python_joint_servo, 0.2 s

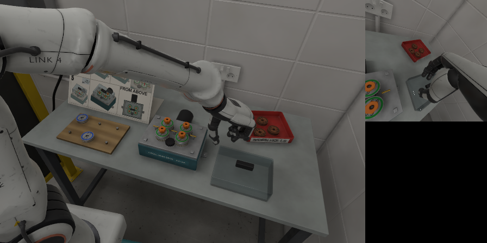R joints 40 1 122 -33 28 30, 460 -365 155, -1 0 -100, 55 -84 -1, 40, tips 21 36 176, 34 97 178, 9 97 178, -14 57 94, -30 56 85. Torso joints 483. Base. Camera -70 -295 699, 72 10 -68, 18 -98 4
arm.servo_j([0.705, 0.012, 2.133, -0.571, 0.480, 0.523])
arm.gripper.move(0.040)
arm.move_thumb(0.021, 0.036, 0.176)
arm.move_index(0.034, 0.097, 0.178)
arm.move_middle(0.009, 0.097, 0.178)
arm.move_ring(-0.014, 0.057, 0.094)
arm.move_little(-0.030, 0.056, 0.085)
torso.move(0.483)
base.move(0.000, 0.000, 0.000)

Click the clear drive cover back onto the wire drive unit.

arm.servo_j([0.776, 0.019, 2.127, -0.282, 0.411, 0.136])
arm.move_thumb(0.021, 0.035, 0.176)
arm.move_little(-0.031, 0.056, 0.084)
